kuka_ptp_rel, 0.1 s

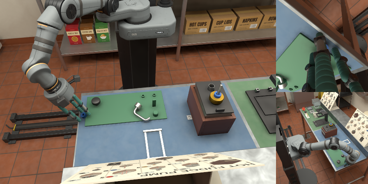R joints 74 -43 63 69 -1 69 -54, 506 -295 801, 0 31 -95, -12 -94 -31, 42. Torso joints 735. Base. Camera 1081 -63 1571, -66 3 -75, 8 100 -3

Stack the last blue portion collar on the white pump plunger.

PTP_REL {A1 0.08, A2 -0.13, A3 -0.09, A4 0.16, A5 0.09, A6 -0.15, A7 0.07}
GRIP(17.7)
